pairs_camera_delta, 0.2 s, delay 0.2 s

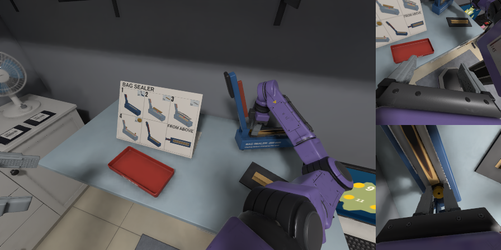R 316 26 760, 0 76 65, -14 64 -75, 25. L -315 108 311, 69 22 69, 50 54 -68, 94. Base. Camera 1452, 0 -76 -65

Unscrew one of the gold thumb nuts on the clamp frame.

R: position x=-2 y=-4 z=+3 rotation rx=-0.1 ry=-43.4 rz=-37.7 grip=-10 | L: position x=+0 y=+0 z=+0
